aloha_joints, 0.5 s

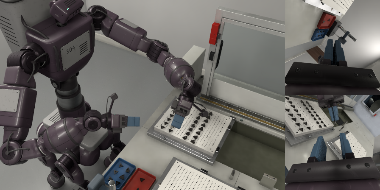R joints 25 46 -21 123 -144 33 -27, 600 -161 177, 78 61 -14, 51 -49 70, 34. L joints 73 23 -47 58 -76 59 55, 740 -68 153, 6 -83 -55, 37 -50 78, 4. Torso joints 260. Camera 1041 -828 1022, -39 64 -66, 85 53 0
[1.268, 0.399, -0.818, 1.013, -1.324, 1.029, 0.962, 0.04, 0.438, 0.809, -0.373, 2.142, -2.509, 0.569, -0.467, 0.36, 0.260]

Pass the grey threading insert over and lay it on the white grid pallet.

[1.354, 0.408, -0.936, 0.874, -1.596, 0.879, 1.072, 0.00, 0.431, 0.779, -0.284, 2.209, -2.468, 0.832, -0.264, 0.36, 0.260]
